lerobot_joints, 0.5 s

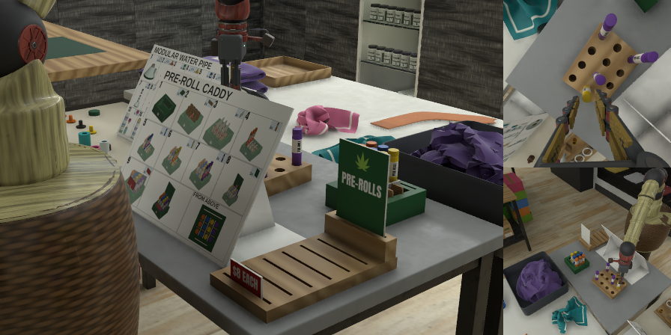R joints -40 40 21 70 0 50 -109, 571 452 147, -1 0 -100, -53 -85 1, 34. Torso joints 330. Base. Camera -61 -1024 598, 39 85 -35, 91 -42 0
{"j1.pos": -39.8, "j2.pos": 39.8, "j3.pos": 21.0, "j4.pos": 69.8, "j5.pos": 0.2, "j6.pos": 49.6, "j7.pos": -108.5, "grip.pos": 25, "t1.pos": 330.0, "forward.pos": 0.0, "left.pos": 0.0, "turn_left.pos": 0.0}

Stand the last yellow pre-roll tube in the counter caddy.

{"j1.pos": -39.8, "j2.pos": 40.6, "j3.pos": 21.7, "j4.pos": 69.8, "j5.pos": -0.1, "j6.pos": 47.6, "j7.pos": -108.3, "grip.pos": 12, "t1.pos": 330.0, "forward.pos": 0.0, "left.pos": -0.1, "turn_left.pos": 0.0}
